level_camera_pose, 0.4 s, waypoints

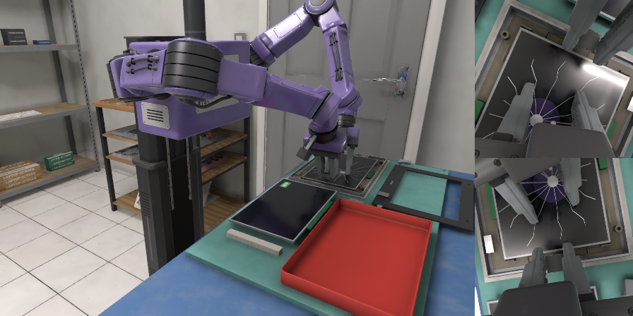R 239 340 824, 24 91 35, 83 0 -56, 23. L 283 362 881, -14 91 -40, -94 0 34, 47. Base. Camera 400, 0 35 94, 100 1 0
R560585456524591535583500444023 L571591470486591460406500534047 B500500500

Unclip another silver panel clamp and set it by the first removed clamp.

R580585438523591535583500444000 L571592470486591460406500534047
